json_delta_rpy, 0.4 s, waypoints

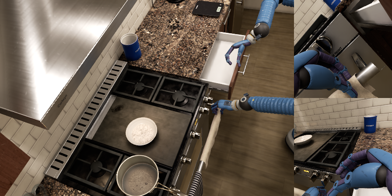R 713 -377 1056, 55 55 -62, 71 -71 0, 37, tips 14 15 144, 23 68 142, 6 67 142, -11 69 137. L 860 -283 773, 21 -21 -96, -68 67 -29, 23, tips 14 -21 145, 23 -58 141, 6 -59 141, -11 -58 137. Camera 1418 565 2310, -9 -61 -79, -92 36 -17

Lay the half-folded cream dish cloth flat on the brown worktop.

{"right": {"position": {"x": 0.7, "y": 0.5, "z": 0.5}, "rotation": {"roll": -0.2, "pitch": 0.0, "yaw": 0.2}, "thumb": {"thumb_x": 0.1, "thumb_y": -0.1, "thumb_z": 0.0}}, "left": {"position": {"x": 0.5, "y": -0.1, "z": 3.3}, "rotation": {"roll": -0.1, "pitch": -0.4, "yaw": 0.0}, "grip": 0.03, "thumb": {"thumb_x": 1.0, "thumb_y": -15.5, "thumb_z": 0.0}, "index": {"index_x": -0.4, "index_y": 5.3, "index_z": -1.4}, "middle": {"middle_x": 0.0, "middle_y": 2.0, "middle_z": 0.0}, "ring": {"ring_x": 0.0, "ring_y": 2.0, "ring_z": 0.0}}}
